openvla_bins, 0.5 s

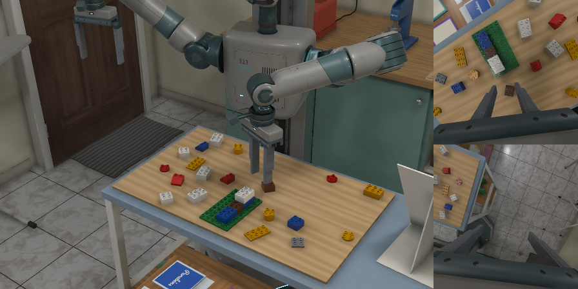R -368 -281 1910, 3 85 52, -91 -18 36, 128. L 123 81 1653, 3 86 51, -52 -43 74, 50. Base. Camera 1009, -3 -85 -52

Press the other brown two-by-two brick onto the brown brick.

128 128 128 128 128 128 255 139 135 144 130 167 152 100 128 128 128
